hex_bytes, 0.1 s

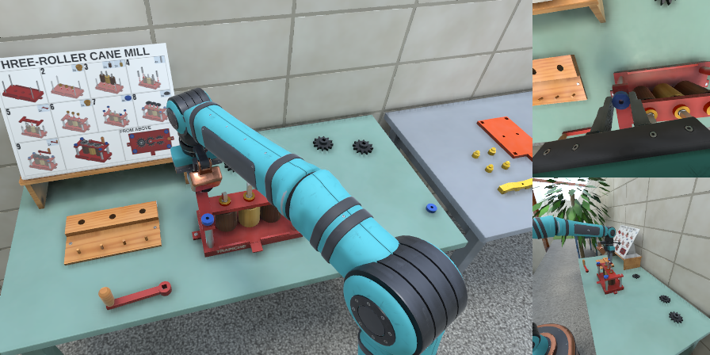R -142 718 669, 0 100 0, 93 0 37, 28. Camera 869, 3 72 69, 100 -4 0

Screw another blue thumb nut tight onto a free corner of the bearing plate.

80480181B800800800FF3
